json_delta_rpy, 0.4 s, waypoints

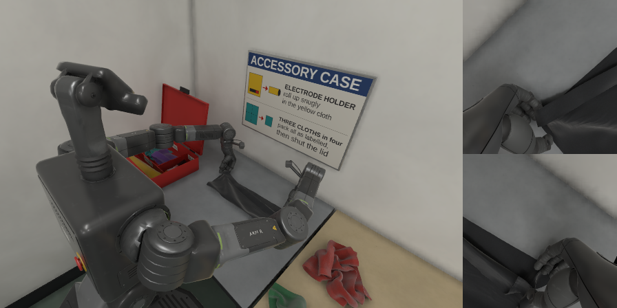R 596 -219 839, -57 19 -80, 82 6 -57, 31, tips 15 24 124, 21 69 125, 4 70 125, -13 70 122, -27 72 109. L 594 149 838, -57 3 -82, -82 6 57, 31, tips 15 -24 124, 21 -70 125, 4 -70 125, -13 -70 122, -28 -72 110. Base. Camera -92 -469 1559, 64 54 -55, 67 -74 5

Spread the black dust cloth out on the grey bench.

{"right": {"position": {"x": 28.2, "y": -0.6, "z": 10.5}, "rotation": {"roll": -1.7, "pitch": -5.7, "yaw": 1.5}, "grip": 0.38, "thumb": {"thumb_x": 0.0, "thumb_y": -3.4, "thumb_z": 0.0}, "index": {"index_x": 0.0, "index_y": 3.9, "index_z": 0.0}, "middle": {"middle_x": 0.0, "middle_y": 3.4, "middle_z": 0.0}, "ring": {"ring_x": 0.0, "ring_y": 3.4, "ring_z": 0.0}, "little": {"little_x": 0.0, "little_y": 3.8, "little_z": 0.0}}, "left": {"position": {"x": 28.2, "y": 0.5, "z": 10.6}, "rotation": {"roll": -0.3, "pitch": -5.1, "yaw": 0.0}, "grip": 0.38, "thumb": {"thumb_x": 0.0, "thumb_y": 2.0, "thumb_z": 0.0}, "index": {"index_x": 0.0, "index_y": -3.5, "index_z": 0.0}, "middle": {"middle_x": 0.0, "middle_y": -2.0, "middle_z": 0.0}, "ring": {"ring_x": 0.0, "ring_y": -2.0, "ring_z": 0.0}, "little": {"little_x": 0.0, "little_y": -2.0, "little_z": 0.0}}}
